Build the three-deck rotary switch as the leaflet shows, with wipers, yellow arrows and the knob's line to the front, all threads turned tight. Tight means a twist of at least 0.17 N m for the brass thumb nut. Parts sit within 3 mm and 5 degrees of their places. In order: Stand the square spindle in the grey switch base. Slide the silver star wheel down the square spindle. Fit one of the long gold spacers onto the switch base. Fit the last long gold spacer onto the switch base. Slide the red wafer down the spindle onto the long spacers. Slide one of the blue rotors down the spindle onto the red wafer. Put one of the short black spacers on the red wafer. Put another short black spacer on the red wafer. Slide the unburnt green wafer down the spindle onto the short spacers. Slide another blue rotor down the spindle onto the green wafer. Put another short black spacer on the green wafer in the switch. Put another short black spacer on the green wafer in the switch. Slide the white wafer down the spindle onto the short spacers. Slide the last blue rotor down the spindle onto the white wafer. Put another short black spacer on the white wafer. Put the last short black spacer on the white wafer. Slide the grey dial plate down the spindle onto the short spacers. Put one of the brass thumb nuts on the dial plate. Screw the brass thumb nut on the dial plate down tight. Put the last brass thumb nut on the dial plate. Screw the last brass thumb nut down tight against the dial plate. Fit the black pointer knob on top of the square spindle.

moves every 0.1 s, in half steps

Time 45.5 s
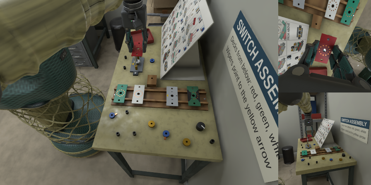C553 R491596383501600498401501511043e454522268

R473512565500498502500
R487528532
R497522508
hold
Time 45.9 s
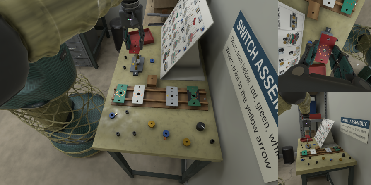C553 R488600389500600498400500510043e458520276

R498500502
hold
hold
R500504500500502500500
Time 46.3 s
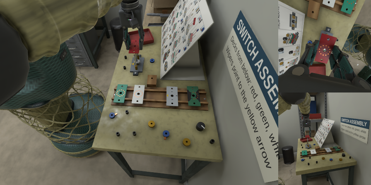C553 R488600389500600498400500510043e458520276

R500508500
R500510502
R500508502
R500510500
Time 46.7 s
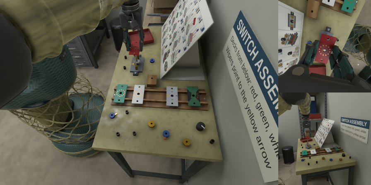C553 R488602389500600498401500511043e459521276

R500512500
R500514500
R500512500e506512497
R500508500
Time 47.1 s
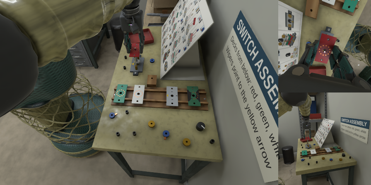C553 R488605389500600498401500511043e460522276

hold
hold
hold
R500518502
R500538502
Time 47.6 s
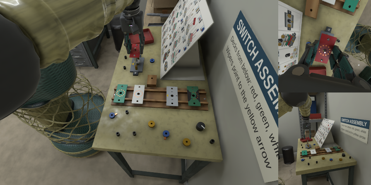C553 R488606389500600499401500511043e460523277

R500552500
R500554500e516526500
R500546500e516526500
R500534500500500500510
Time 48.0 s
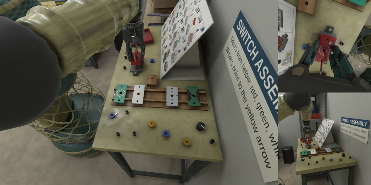C553 R488618389499600498401500511044e464528277

R500518500500500500507
hold
hold
hold
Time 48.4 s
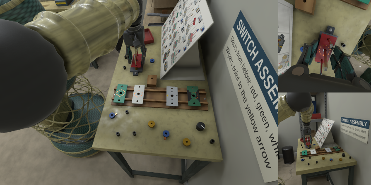C553 R488620389499600498401500511051e465529278

hold
R500478502
R500452500
R498424500e477472490
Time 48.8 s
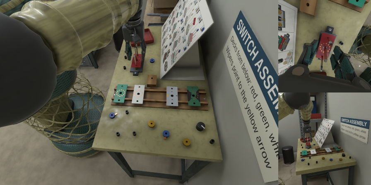C553 R488613389500600499401500511051e463526277

R500410498500500500487e473468489
R506412479500502500500e465472478
R512426458e462482462
R521460431500502500500e460504444
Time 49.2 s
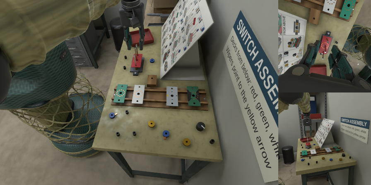C553 R490596383500600499401500512038e455520272

R526494411500504500500e458522432
R530512404500506500500e458532428
R528516404e458534432
R528520404498504500500e459536436
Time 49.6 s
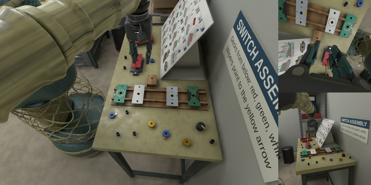C553 R496598362500600500401500515038e446527256

R528522404498506500500e457536440
R529522402498506498500e456534445
R530520404498506498500e456534449
R528518406498506500500e459534452
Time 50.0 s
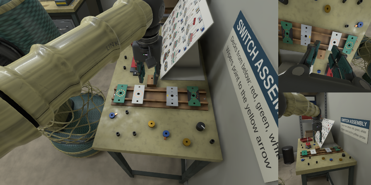C553 R502603340500600499402500519038e436535243

R528520406498506500500e459532456
R530520404e457532456
R528520404500504498500e460534462
R528520404500506498500e460530466
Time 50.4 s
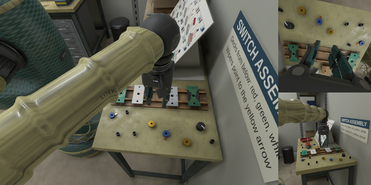C553 R509607319500600500403500523038e427543234

R528522406498506500500e464530470
R526530411498504500500e471530475
R523538419e476530479
R516542446498502498500e486524485
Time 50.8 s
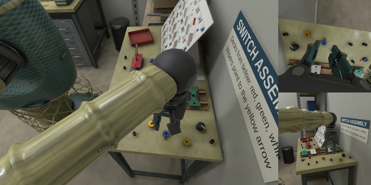C553 R514615300500600499403500526038e420549228

R508540477e495516492
R502522496
hold
R500498502
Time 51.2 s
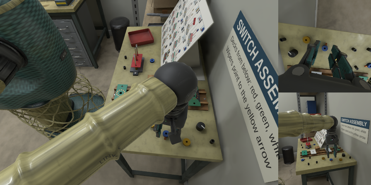C553 R514619298500600499403500526038e419552227

hold
hold
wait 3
R498498502
hold
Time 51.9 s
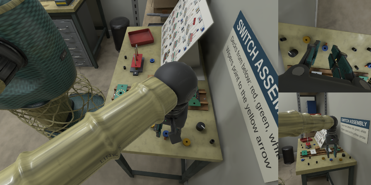C553 R514619299500600499403501526038e419551227

hold
hold
R501518506500502500500
R499534510500504500500
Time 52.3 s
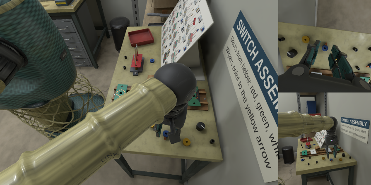C553 R514621299500600499404501527038e420552227

R499540508
R498534504
R498520502
hold
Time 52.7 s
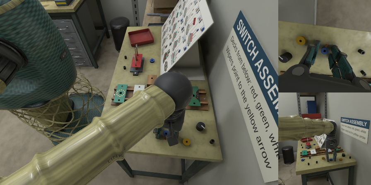C553 R514627300500600499404500528038e421553227

hold
R500498502500500500478
hold
hold
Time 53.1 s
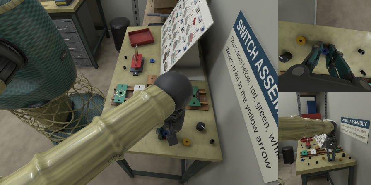C553 R514627300500600499404500528020e421553227

hold
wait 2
R500476500e496498498
R498450504500502500500e496490500
R493430525500512500500e503478508
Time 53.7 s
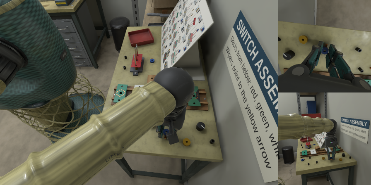C553 R514622300500600499404500528020e420552227

R485426550500524500500
R480440573500532502500
R475458585500536502500
R475472585500536500500e532466531
